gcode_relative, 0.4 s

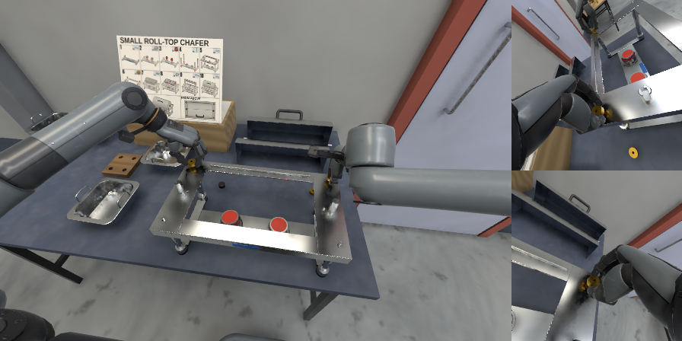R 530 -162 192, 2 0 -100, 97 -24 2, 18, tips 17 30 123, 25 66 125, 6 62 124, -14 43 56. L 544 255 192, 0 3 -100, -29 96 3, 17, tips 16 -32 123, 25 -66 124, 6 -66 124, -14 -43 56. Base. Camera 129 9 602, 70 8 -71, 12 -99 0

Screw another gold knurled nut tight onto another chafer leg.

T1 G91 G1 X0.1 Y2.5 Z1.6 A0.2 B0.2 C17.2 S23.2
T1 M100 (thumb) -0.3 -6.8 0.5
T1 M100 (index) 0.0 4.9 0.7
T1 M100 (middle) 1.0 3.1 0.1
T2 G91 G1 X0.6 Y-1.7 Z0.6 A0.0 B-0.3 C17.0 S22.4
T2 M100 (thumb) -0.1 7.1 1.0
T2 M100 (index) 0.1 -5.6 0.7
T2 M100 (middle) 0.0 -4.5 0.5
